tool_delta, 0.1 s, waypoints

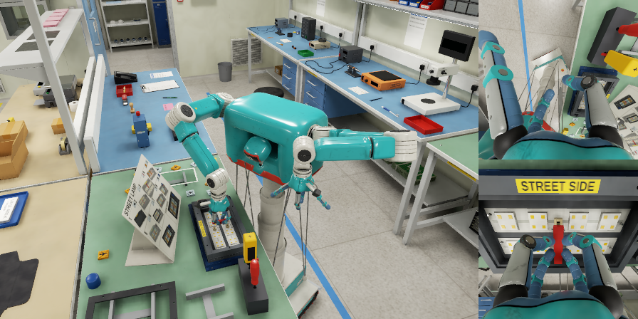R -105 986 1105, 0 100 1, 47 -1 88, 17, tips 0 -15 122, 16 0 122, 0 16 122, -16 0 122. L 187 761 930, 1 100 1, -38 1 -93, 22, tips 0 18 123, 95 0 110, 0 -18 124, -96 0 108. Base. Camera 1071, -1 53 85, 100 3 0

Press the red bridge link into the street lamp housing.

R500501511501500500485t500511494i484499491m500484491r515499492 L499500500500499500501t500499500i502500498m500500500r501500501 B499500500
